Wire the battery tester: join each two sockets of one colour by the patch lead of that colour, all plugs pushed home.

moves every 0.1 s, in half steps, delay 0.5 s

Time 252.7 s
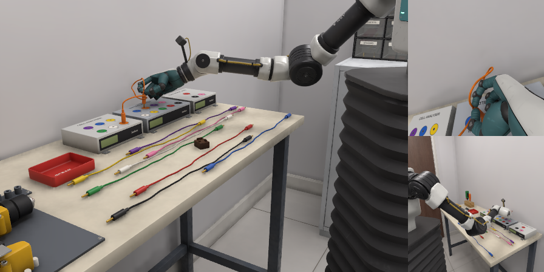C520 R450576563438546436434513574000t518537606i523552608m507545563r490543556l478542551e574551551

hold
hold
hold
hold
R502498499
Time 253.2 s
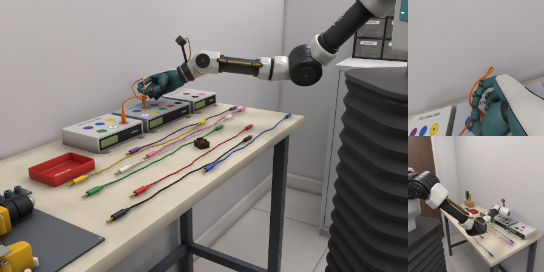C520 R450576563438546436434513574000t518537606i523552608m507545563r490543556l478542551e574551551

R502494499
R502492499
R502488499
hold
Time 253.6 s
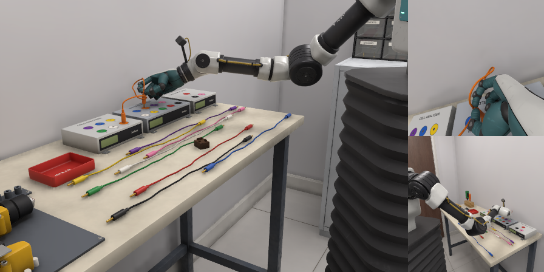C520 R450576563438546436434513574000t517537606i523552608m507545563r490543556l478542551e574551551

hold
hold
hold
hold
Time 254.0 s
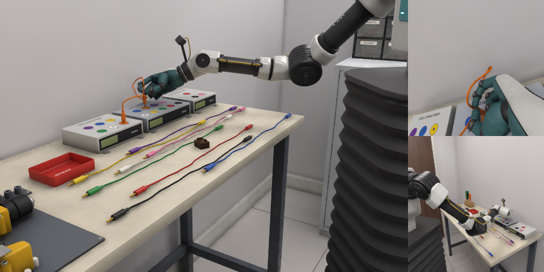C520 R450575563438546436434513574000t517537606i523552608m507545563r490543556l478542551e574551551

hold
R503492495
R504492491
R507494487
R509498488
R508500492
R503502495
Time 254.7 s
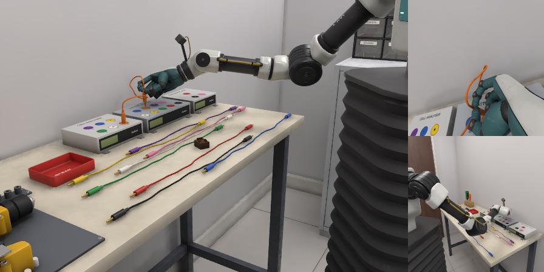C520 R450575563438546436434513574000t517537606i523552608m507545563r490543556l478542551e574551551

R500504500
R499504504
R500502506
R502502509
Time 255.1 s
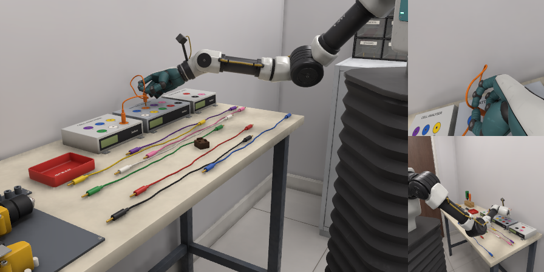C520 R451574561438546436434513574000t517537606i523552608m507545563r490543556l478542551e575552551

R502502507501500498500
hold
hold
hold
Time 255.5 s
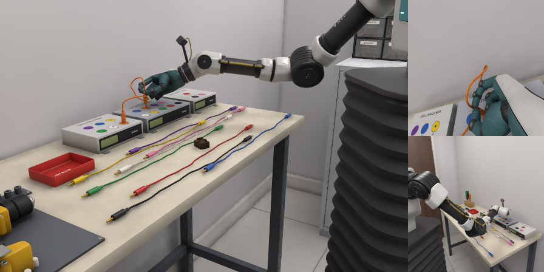C520 R451576562438546436434513574000t517537606i523552608m507545563r490543556l478542551e575552551

R502498499
R502494499
R502490499
R502488499
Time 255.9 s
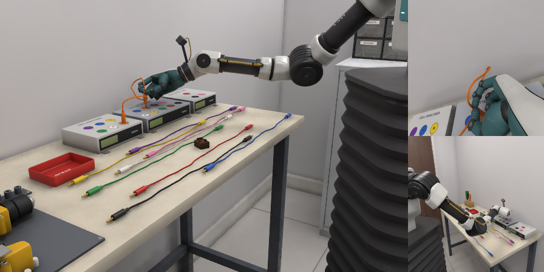C520 R450576563439546436434513574000t518537606i523552608m507545563r490543556l478542551e574551551

R502488499
hold
hold
hold
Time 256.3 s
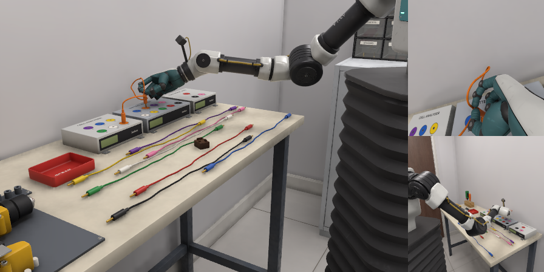C520 R450576563439547436434514574000t517537606i523552608m507545563r490543556l478542551e574551551

R502494494
R498492491499500502500
R495492486
R496496484
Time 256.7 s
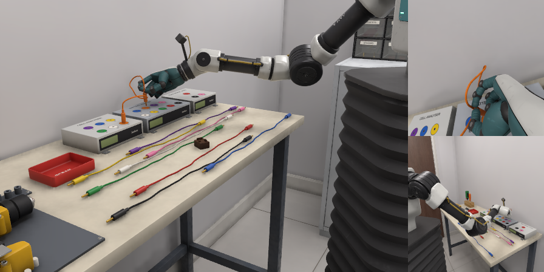C520 R450574563439547436434514574000t517537606i523552608m507545563r490543556l478542551e575551551

R498500485
R499502489
R502504494
R502504499
R505502505
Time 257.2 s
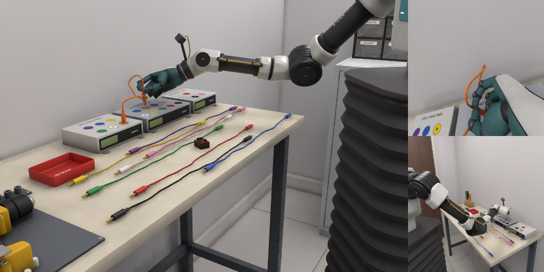C520 R449574562438546436434513574000t517537606i523552608m507545563r490543556l478542551e574551551

R506500510
R507502512
R508502510
hold
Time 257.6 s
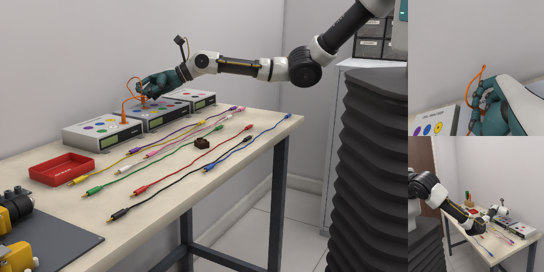C520 R449575560438546436434513574000t517537606i523552608m507545563r490543556l478542551e573552549

hold
hold
R502498499
R502496499
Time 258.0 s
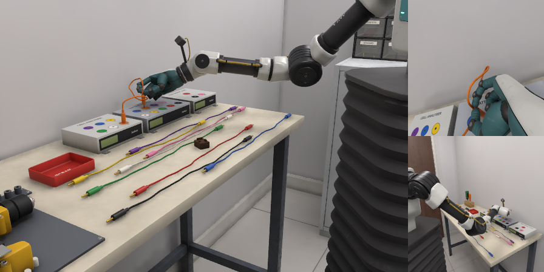C520 R449576562438546436434513574000t517537606i523552608m507545563r490543556l478542551e574551550

R502492499
R502490499
R502488499
hold
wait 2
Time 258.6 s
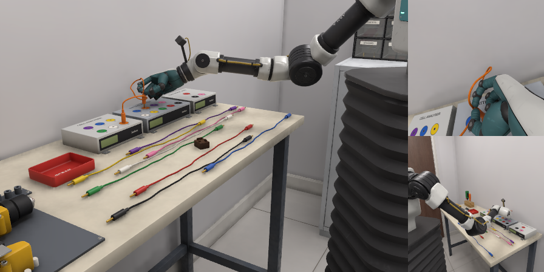C520 R450576563438546436434513574000t517537606i523552608m507545563r490543556l478542551e574551551

hold
R503492497500512500500
R503486497498526501500
R503484495495534503500
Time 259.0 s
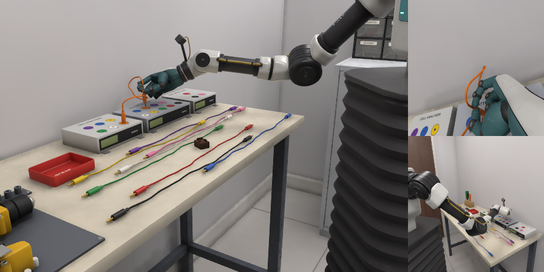C520 R450575563438546436434513574000t517537606i523552608m507545563r490543556l478542551e574551551

R503484495495538503500
R503484495495540503500
R503484495493540502500
R503488497493540504500
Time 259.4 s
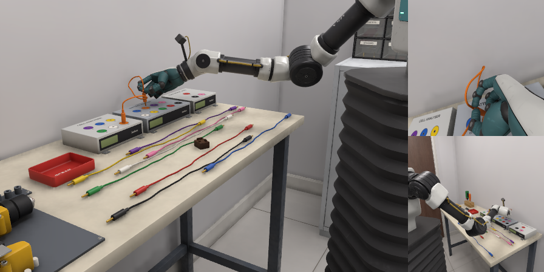C520 R450574563435546439437514577000t517537606i523552608m507545563r490543556l478542551e574551550

R503492497495540505500
R503496495495540503500
R502496494495540503500
R501494496495538503500
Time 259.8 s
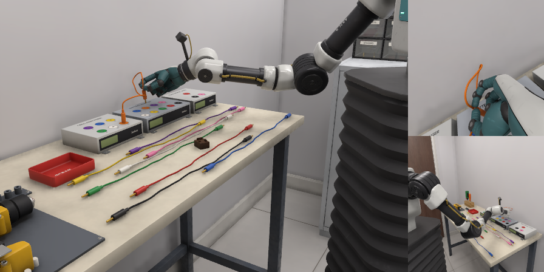C520 R450572563421543456458516590000t517537606i523552608m507545563r490543556l478542551e576556544

R503496497495532503500
R503496497498520501500
hold
hold
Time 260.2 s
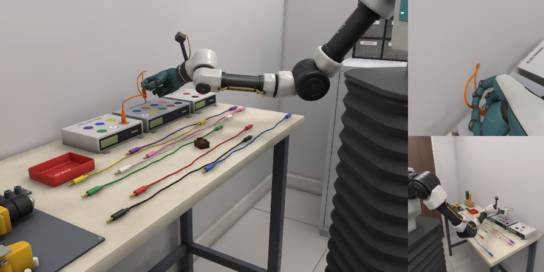C520 R449571563412540476483519597000t517537606i523552608m507545563r490543556l478542551e575559536

R504496501
hold
R502498499501500498500
R499504496503500495500
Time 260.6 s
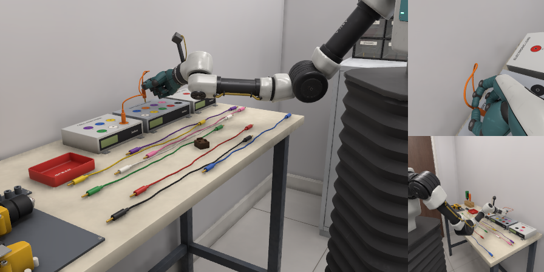C520 R449571563408539492501521598000t517537606i523552608m507545563r490543556l478542551e571558529

R498508493508500492500
R496510493509500490500
R498510493509498490500
R499510496
